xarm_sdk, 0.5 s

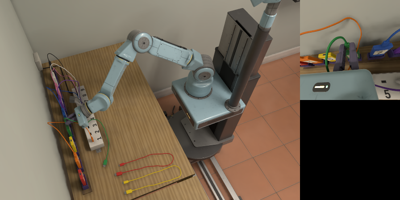R 809 47 154, 95 0 -32, 0 -100 -1, 11. Base. Camera 727 872 1303, -23 -55 -80, -93 38 0
arm.set_servo_cartesian([808.8, 47.4, 153.9, -177.9, -71.1, -2.0])
arm.set_gripper_position(125)
base.move(0.0, 0.0, 0.0)

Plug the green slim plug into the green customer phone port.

arm.set_servo_cartesian([807.6, 47.3, 149.3, -178.1, -71.1, -1.7])
arm.set_gripper_position(0)
base.move(0.0, 0.1, 0.0)
